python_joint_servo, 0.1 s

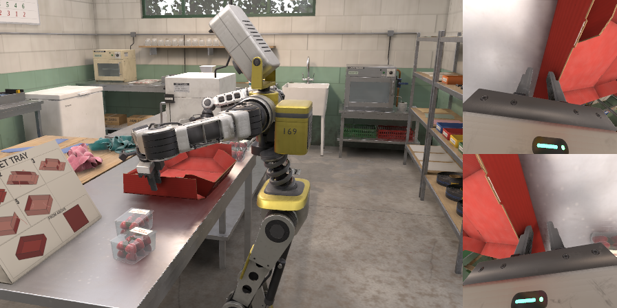R joints 103 80 -117 92 116 -73 5, 397 -395 92, 0 40 -92, 0 -92 -40, 29. L joints 83 58 -94 116 -84 64 -125, 391 153 93, 0 -39 -92, 1 -92 39, 29. Torso joints 442. Base. Camera -241 1460 586, 25 -93 -26, -96 -26 0
right.servo_j([1.798, 1.398, -2.035, 1.608, 2.020, -1.272, 0.082])
right.gripper.move(0.029)
left.servo_j([1.449, 1.020, -1.636, 2.020, -1.473, 1.112, -2.186])
left.gripper.move(0.029)
torso.move(0.442)
base.move(0.000, 0.000, 0.000)

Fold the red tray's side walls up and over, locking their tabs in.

right.servo_j([1.800, 1.398, -2.035, 1.615, 2.013, -1.271, 0.091])
right.gripper.move(0.030)
left.servo_j([1.450, 1.017, -1.635, 2.021, -1.474, 1.112, -2.182])
left.gripper.move(0.030)
